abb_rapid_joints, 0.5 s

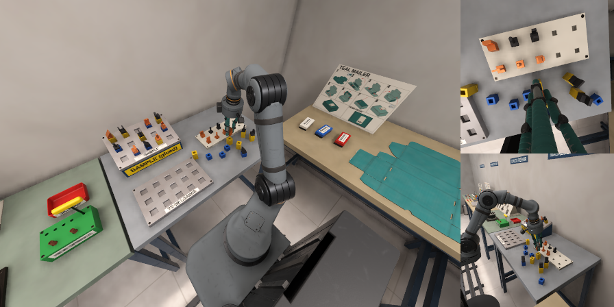R joints 75 -54 25 88 -15 69 -71, 506 -287 98, 17 0 -99, 49 -87 9, 26. Torso joints 702. Base. Camera 0 119 653, 51 -42 -75, -64 -77 0
MoveAbsJ [75.0,-54.3,24.6,87.9,-15.1,68.6,-71.2], vmax, fine, tool0;
g_MoveTo 26.4;
Set_torso [702.0];
Set_base [0.0,0.0,0.0];

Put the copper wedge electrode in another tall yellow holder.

MoveAbsJ [75.4,-54.9,25.7,89.2,-14.2,65.1,-68.9], vmax, fine, tool0;
g_MoveTo 16.9;
Set_base [0.1,0.0,0.0];
